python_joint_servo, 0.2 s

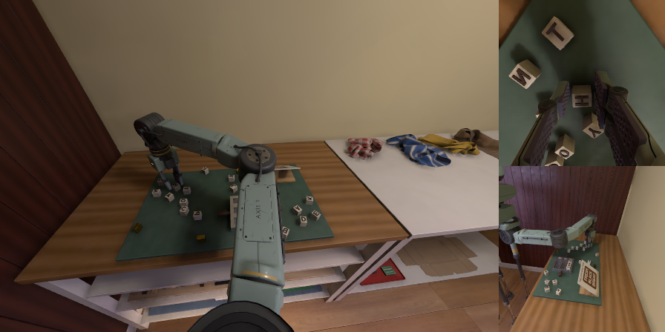R joints 17 98 -84 80 -83 97 21, 763 240 44, 0 0 -100, 69 -72 0, 31. Torso joints 592. Base. Camera 241 -10 514, 78 -9 -62, -11 -99 0
arm.servo_j([0.288, 1.707, -1.472, 1.403, -1.456, 1.688, 0.367])
arm.gripper.move(0.031)
torso.move(0.592)
base.move(0.000, 0.000, 0.000)

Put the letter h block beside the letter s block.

arm.gripper.move(0.000)
